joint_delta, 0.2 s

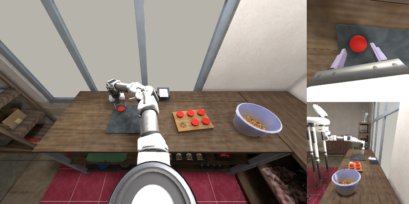R joints 2 90 -110 55 -78 74 -145, 840 274 813, -1 0 -100, 29 -96 0, 71. Torso joints 662. Base. Head -1 45. Camera 251 -1 1456, 70 -1 -71, -1 -100 0

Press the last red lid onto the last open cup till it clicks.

R499497499498498497500500 B500500500
